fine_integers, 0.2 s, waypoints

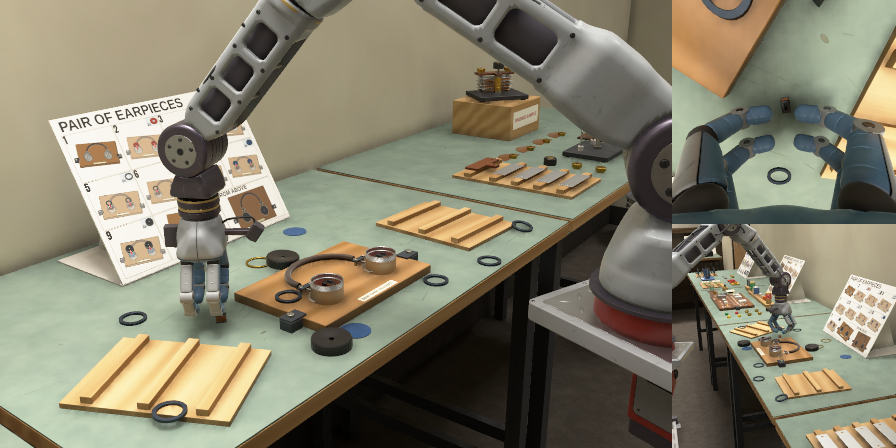R 681 -469 841, 0 0 -100, 51 86 0, 21, tips 18 -19 131, 18 19 131, -18 18 131, -18 -18 131. Camera 1047 502 1336, -49 -80 -34, -85 53 -2
68054,-46894,84058,-8361,-30240,53,2131,1845,-1868,13081,1842,1863,13094,-1842,1813,13111,-1842,-1848,13087

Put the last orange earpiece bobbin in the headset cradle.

68179,-46733,83758,-7699,-30416,54,2152,1845,-1936,13071,1842,1874,13086,-1842,1823,13103,-1842,-1858,13079
